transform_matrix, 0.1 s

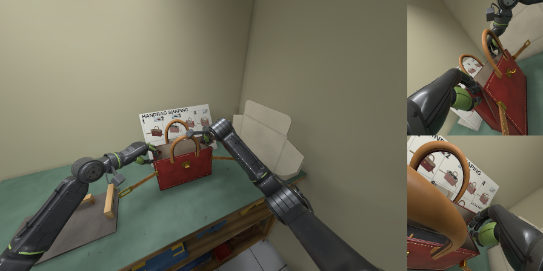R 663 -83 990, 28 2 -96, 96 6 28, 4, tips 15 38 124, 24 57 125, 7 57 125, -10 40 66, -22 39 59. L 580 155 984, 46 -39 -80, -61 52 -60, 8, tips 15 -35 125, 23 -58 125, 6 -59 125, -10 -40 66, -22 -39 59. Base. Camera 113 -8 1370, 85 -9 -52, -11 -99 0
right matrix: -0.066 0.958 0.280 0.663 0.998 0.063 0.019 -0.083 0.000 0.281 -0.960 0.990; gripper: 0.004; thumb: 0.015 0.038 0.124; index: 0.024 0.057 0.125; middle: 0.007 0.057 0.125; ring: -0.010 0.040 0.066; little: -0.022 0.039 0.059
left matrix: -0.647 -0.609 0.458 0.580 -0.762 0.516 -0.390 0.155 0.001 -0.602 -0.799 0.984; gripper: 0.008; thumb: 0.015 -0.035 0.125; index: 0.023 -0.058 0.125; middle: 0.006 -0.059 0.125; ring: -0.010 -0.040 0.066; little: -0.022 -0.039 0.059
base: 0.000 0.000 0.000

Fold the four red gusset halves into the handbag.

right matrix: -0.064 0.958 0.280 0.665 0.998 0.062 0.018 -0.099 0.000 0.281 -0.960 0.995; gripper: 0.008; thumb: 0.016 0.034 0.125; index: 0.023 0.057 0.126; middle: 0.006 0.057 0.125; little: -0.021 0.039 0.059
left matrix: -0.647 -0.609 0.459 0.568 -0.762 0.516 -0.390 0.181 0.001 -0.602 -0.798 0.997; gripper: 0.039; thumb: 0.015 -0.021 0.125; index: 0.024 -0.080 0.125; middle: 0.006 -0.072 0.125; little: -0.021 -0.039 0.060
